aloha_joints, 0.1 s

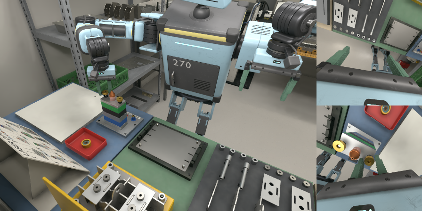R joints 118 67 -94 123 -86 91 -161, 401 -311 174, 0 0 -100, 59 -81 0, 33. L joints 6 133 33 118 132 -80 43, 371 290 342, 0 0 -100, 0 -100 0, 110. Torso joints 457. Base. Camera 950 191 648, -73 -31 -61, -42 91 3
[0.096, 2.324, 0.574, 2.068, 2.306, -1.399, 0.754, 1.00, 2.060, 1.172, -1.646, 2.139, -1.499, 1.581, -2.806, 0.30, 0.457, 0.000, 0.000, 0.000]

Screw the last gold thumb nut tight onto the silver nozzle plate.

[0.096, 2.324, 0.574, 2.068, 2.306, -1.399, 0.754, 1.00, 2.053, 1.173, -1.638, 2.140, -1.500, 1.584, -2.622, 0.00, 0.457, 0.000, 0.000, 0.000]
